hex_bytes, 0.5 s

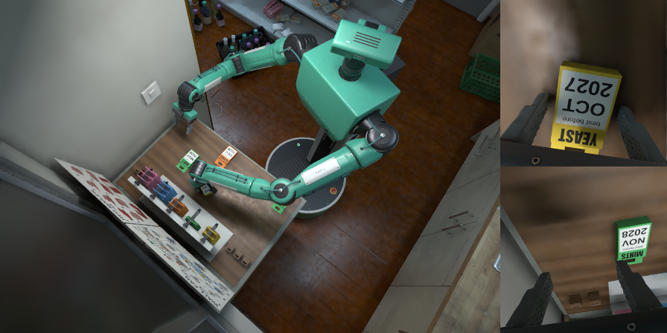R -310 1297 709, -26 91 -33, 78 0 -63, 70. L -201 1413 453, 1 100 0, -87 1 -50, 76. Base. Camera 1441, 1 93 36, 100 -1 0

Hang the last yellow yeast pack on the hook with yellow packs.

8008008008008008005CE7FF7F6801800800800909800800800
